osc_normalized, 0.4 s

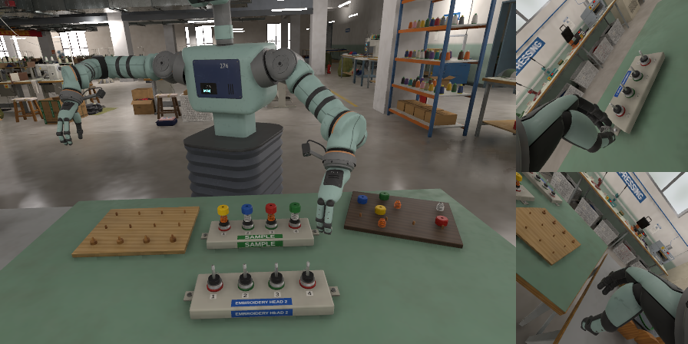R 429 -330 203, 0 -1 -100, 94 34 0, 50, tips 12 8 105, 20 71 106, 5 70 106. L 507 492 115, -1 0 -100, -100 -9 1, 10, tips 13 -28 104, 20 -49 105, 5 -52 105. Base. Camera 1058 604 457, -84 -40 -37, -41 91 -3

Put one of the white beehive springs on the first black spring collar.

[0.002, -0.002, 0.000, 0.000, 0.000, 0.000, -0.26, 0.000, 0.000, 0.000, 0.000, 0.000, 0.000, 0.000, 0.000, 0.000, 0.421, -0.076, -0.086, 0.000, 0.000, 0.000, 1.00, 0.000, 0.000, 0.000, 0.000, 0.000, 0.000, 0.000, 0.000, 0.000, 0.000, 0.000, 0.000]
